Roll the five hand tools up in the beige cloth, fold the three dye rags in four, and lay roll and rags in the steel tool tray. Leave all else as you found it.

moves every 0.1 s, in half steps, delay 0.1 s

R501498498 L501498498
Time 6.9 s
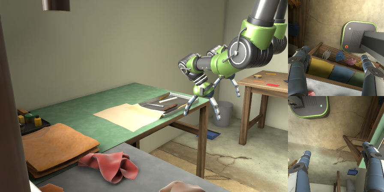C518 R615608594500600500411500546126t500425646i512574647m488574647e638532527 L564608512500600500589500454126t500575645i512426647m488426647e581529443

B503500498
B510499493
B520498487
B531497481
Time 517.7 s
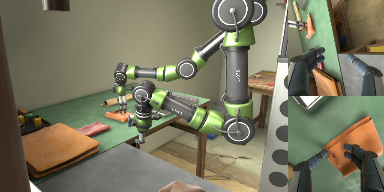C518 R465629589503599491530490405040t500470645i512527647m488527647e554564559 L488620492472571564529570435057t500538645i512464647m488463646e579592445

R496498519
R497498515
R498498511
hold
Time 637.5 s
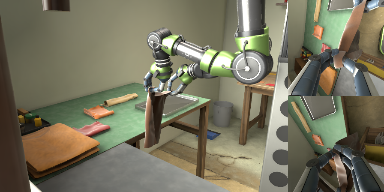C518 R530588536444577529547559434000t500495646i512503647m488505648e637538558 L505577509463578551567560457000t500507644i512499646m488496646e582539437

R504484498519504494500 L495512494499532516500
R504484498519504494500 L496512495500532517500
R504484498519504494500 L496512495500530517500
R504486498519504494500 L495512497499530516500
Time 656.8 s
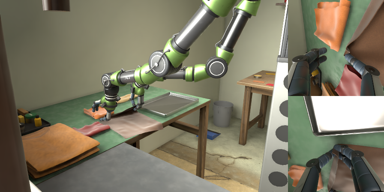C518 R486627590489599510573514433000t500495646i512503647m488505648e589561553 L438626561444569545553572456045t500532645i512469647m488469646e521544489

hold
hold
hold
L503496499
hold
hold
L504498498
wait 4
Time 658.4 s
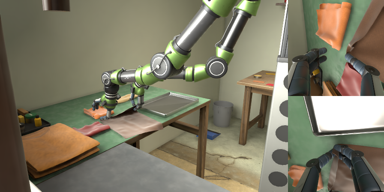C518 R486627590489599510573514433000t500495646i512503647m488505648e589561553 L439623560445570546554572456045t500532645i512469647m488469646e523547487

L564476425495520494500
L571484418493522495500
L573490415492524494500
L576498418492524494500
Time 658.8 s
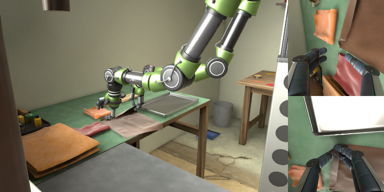C518 R486627590489599510573514433000t500495646i512503647m488505648e589561553 L448618549452573549551569448045t500532645i512469647m488469646e533556476

L579504421493524493500
L582510423495522494500
L583512426495522494500
L576518431493518495500
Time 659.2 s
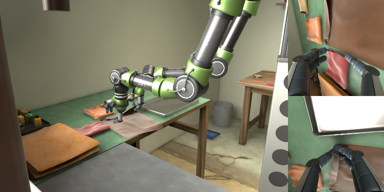C518 R486627590489599510573514433000t500495646i512503647m488505648e588561553 L460619536461576552546565439045t500532645i512469647m488469646e544563466

L564524442495516497500
L546530461497510498500
L525532478498506499500
L511522491
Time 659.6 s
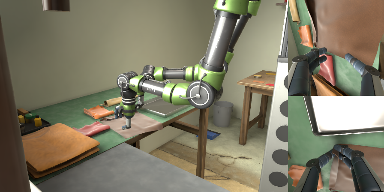C518 R486627590489599510573514433000t500495646i512503647m488505648e588561553 L472623526468579553541562433045t500532645i512469647m488469646e553566458

hold
hold
hold
hold
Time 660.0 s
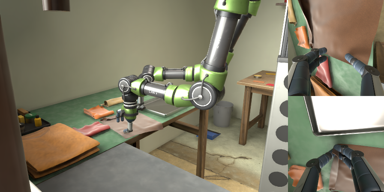C518 R486627590489599510573514433000t500495646i512503647m488505648e588561553 L473626524469579553541562432045t500532645i512469647m488469646e554566457

hold
L500500500
L500502500
L500504500
L503506499
L503506499
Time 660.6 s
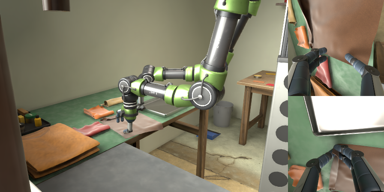C518 R486627590489599510573514433000t500495646i512503647m488505648e588561553 L473626525468579553541562432045t500532645i512469647m488469646e554566457

L503508499
hold
L501506498
L501498498
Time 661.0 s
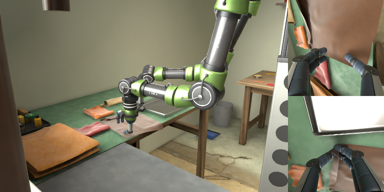C518 R486627590489599510573514433000t500495646i512503647m488505648e588561553 L473627525469579553541561432044t500531645i512469647m488469646e554566458

Lt500502500
Lt500503501
hold
Lt500503501
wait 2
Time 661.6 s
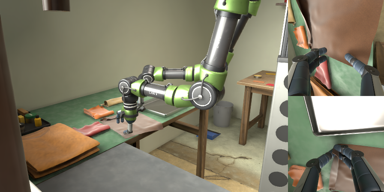C518 R486627590489599510573514433000t500495646i512503647m488505648e588561553 L473627524469579553541562432045t500532646i512469647m488469646e554566457

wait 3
Lt500503500
hold
L503500499
L507500500500498500500
L514500497
L519500496500496500500
L523500494500494500500
L526500494500494500500
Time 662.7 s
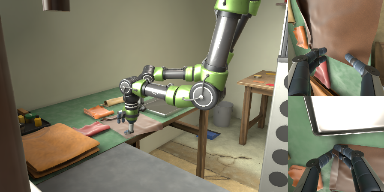C518 R486627590489599510573514433000t500495646i512503647m488505648e588561553 L474627524468579552541561433045t500532645i512469647m488469646e555566457

L528500495500492500500
L528500495
L528500495500492500500
L528500495
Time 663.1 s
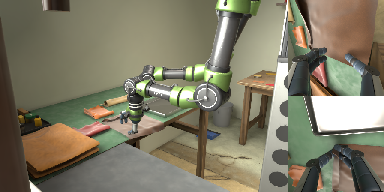C518 R486627590489599510573514433000t500495646i512503647m488505648e588561553 L478627523466579551544561434046t500532645i512469647m488469646e559567455

L528502495500494500500
L525500495502494501500
L519500496
L514500497t500504501
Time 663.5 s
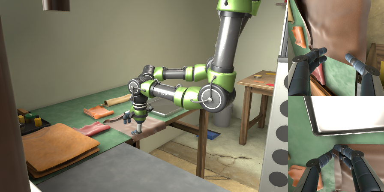C518 R486627590489599510573514433000t500495646i512503647m488505648e588561553 L482627522464579550546561436045t500532645i512469647m488469646e562567452

L508500498500498500500
hold
hold
hold
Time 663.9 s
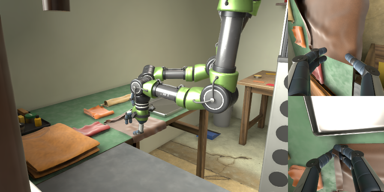C518 R486627590489599510573514433000t500495646i512503647m488505648e588561553 L484627522463579549547561437046t500532646i512469647m488469646e563567451

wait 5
R500500500498500499500
R498500503496500495500
R494502508491500492500
R492502512487502487500
R491502516484502484500 Lt500504500
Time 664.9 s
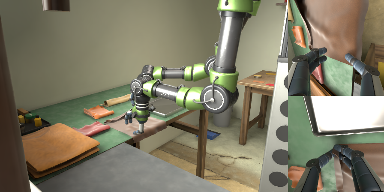C518 R486627590492599508573511433000t500495646i512503647m488505648e586561554 L484627522463579549547561437046t500532646i512469647m488469646e563567451

R491504516482502480500
R490506515482502480500
R489506516482502480500
R490506515482502480500
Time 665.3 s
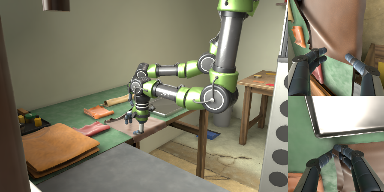C518 R484628593502600498573498432000t500495646i512503647m488505648e578556558 L484627522463579549547561437046t500532645i512469647m488469646e563567451

R490506515480502479500
R491508513482502480500
R491506513482502483500
R494504508487502487500
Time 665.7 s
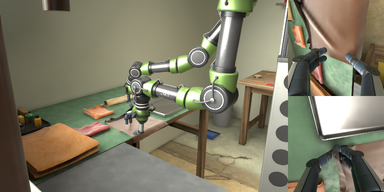C518 R483630595513598487571482432000t500495646i512503647m488505648e567549563 L484627522463579549547561437046t500532645i512469647m488469646e563567451

R498502506490502490500 Lt500504501
R501500503
hold
hold
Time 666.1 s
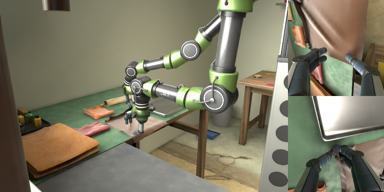C518 R482631596519596481569473433000t500494646i512503647m488505648e559542567 L484627522463579549547561437046t500532645i512469647m488469646e563567451

hold
hold
hold
hold
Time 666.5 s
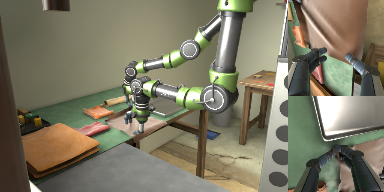C518 R482631596520596480569472433000t500494646i512503647m488505648e559541568 L484627522463579549547561437046t500532645i512469647m488469646e563567451

Lt500503501
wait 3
L502502501
hold
Lt500504500
R500500500503500502500t500516491i500489494m500487493
R498500503507500505500t500500497i500503499m500501498
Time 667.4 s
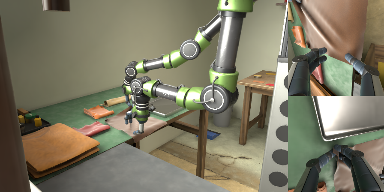C518 R482631596520596480569472433000t500494646i512503647m488505648e559541567 L484627522463579549547561437045t500532646i512469647m488469646e563567451

R497500505510500510500t500484499i500519500m500515499
R495498507514500512500t500478500i500524500m500521499
R497496505514500515500t500478501i500522500m500522500
R498494503516500516500t500484501i500512500m500513500
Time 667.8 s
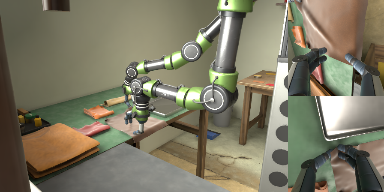C518 R481631597516598485570478432015t500484644i512517646m488516646e562544566 L484627522463579549547561437046t500532645i512469647m488469646e563567451

R498494503518500517500t500488500
R498494503518500517500t500492500i500501500m500501500 Lt500504501
R498494503516500519500t500501500
R499494502516500519500
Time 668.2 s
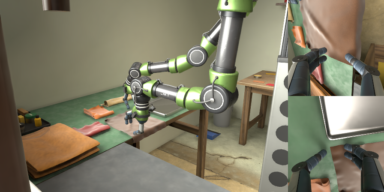C518 R480630598507600494571491430044t500467645i512528646m488528646e568550563 L484627522463579549547561437046t500532645i512469647m488469646e563567451

R499494502516500519500t500504500
R498494503518500517500
R498494503518500517500
R498494503518500517500t500501500
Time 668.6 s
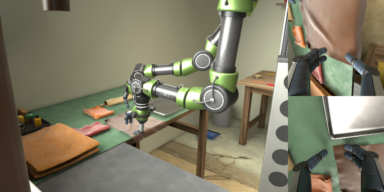C518 R479629599496600504571505430041t500470645i512528646m488528646e574554559 L484627522463579549547561437046t500532646i512469647m488469646e563567451

R498494503516500519500
R499494502516500519500
R499494502514500515500
hold
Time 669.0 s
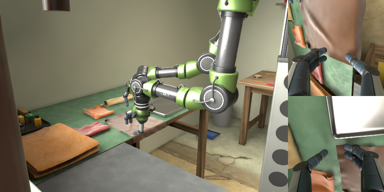C518 R478628600487598513570519431040t500471645i512528646m488528646e579557557 L484627522463579549547561437046t500532646i512469647m488469646e563567451

R500496500
hold
hold
R495498507504500505500
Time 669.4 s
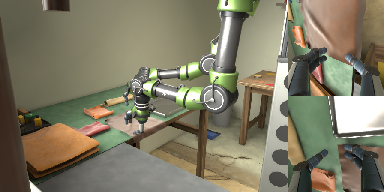C518 R478628600483597517569524432040t500471645i512528646m488528646e581558556 L484627522463579549547561437046t500532646i512469647m488469646e563567451

R488494514508498510500
R473486525513496516500
R462476530516492519500
R456458518513486513500
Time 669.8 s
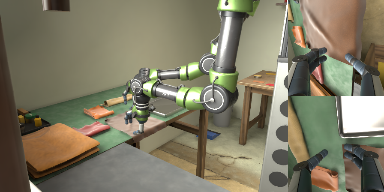C518 R475627603477595522569531434040t500471645i512528646m488528646e581558556 L484627522463579549547561437046t500532646i512469647m488469646e563567451

R455444498508480510500
R459446467503476507500
R468462441502474504500
R471478422502474504500
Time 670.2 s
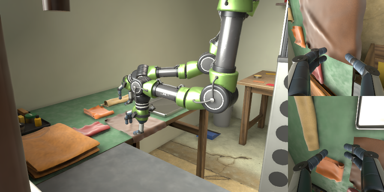C518 R467619602470592523573538444040t500471645i512528646m488528646e579557557 L484627522463579549547561437046t500532646i512469647m488469646e563567451

R474486411504474505500
R475488410504474505500
R476492408501474506500
R475496410501474506500
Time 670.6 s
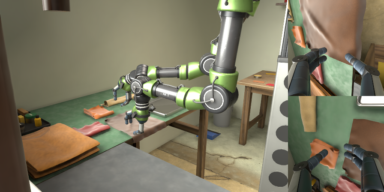C518 R463617587464591520580541456040t500471645i512528646m488528646e580558553 L484627522463579549547561437046t500532646i512469647m488469646e563567451

R474504411499474504500
R474510411501474503500 Lt500504500
R472516413501476503500
R473518416501476503500
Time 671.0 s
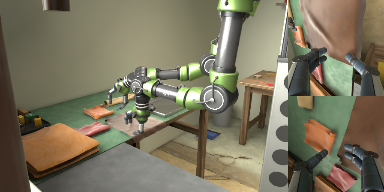C518 R458617573460590515585543468040t500471645i512528646m488528646e580558550 L484627522463579549547561437046t500532645i512469647m488469646e563567451

R475520420501476503500
R479514435501480503500
R487510452499486502500
R494506474 Lt500504501
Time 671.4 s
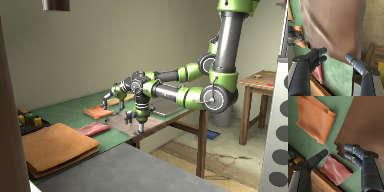C518 R453620560457590510587544480040t500471645i512528646m488528646e577557547 L484627522463579549547561437046t500532645i512469647m488469646e563567451

hold
R501500496500498500500
hold
hold
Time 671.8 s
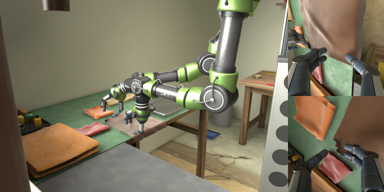C518 R453621558457590509588544481040t500471645i512528646m488528646e576556547 L484627522463579549547561437046t500532645i512469647m488469646e563567451

hold
R502496501
Re500508500 L503500499e499508502
Re503520499 Le500518500
Re506532499 Lt500504501e500530500
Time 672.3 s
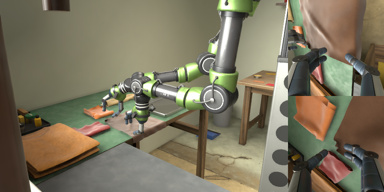C518 R453621558457590509588544482040t500471645i512528646m488528646e576556547 L484627522463579549547561437046t500532645i512469647m488469646e563567451

Re507542500 Le499538502
Re507548500 Le499544502
Re507552500 L502500501e496548502
Re506552499 Le496550502
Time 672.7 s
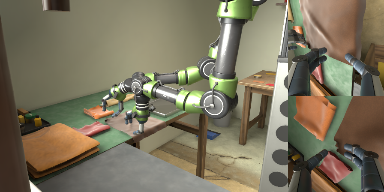C518 R453621558457590509588544481040t500471645i512528646m488528646e577563547 L484627522463579549547561437046t500532646i512469647m488469646e564573451

Re503548499 Le495548504
R500498500e500542500 Le495542504
Re500534500 L502502501e495534504
R500500500 Le496524502
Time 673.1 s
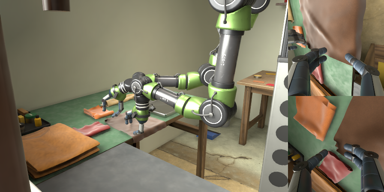C518 R453621558457590509588544481040t500471645i512528646m488528646e578571547 L484627522463579549548561437046t500532646i512469647m488469646e563581452

hold
hold
hold
Lt500505500
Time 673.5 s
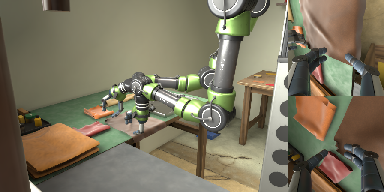C518 R452621558457590509588544481040t500471645i512528646m488528646e578574547 L484627522463579549548561437046t500532646i512469647m488469646e563584452

R500502500
R497506501500498500500
R493512500499496497500 Lt500505501
R487518501499494497500
R483524500499492494500
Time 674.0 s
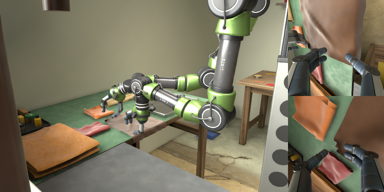C518 R451622558457590508588543483040t500471645i512528646m488528646e578574547 L484627522463579549547561437046t500532645i512469647m488469646e563584452

R480528501499490494500
R474520502
R471512504
R468504505
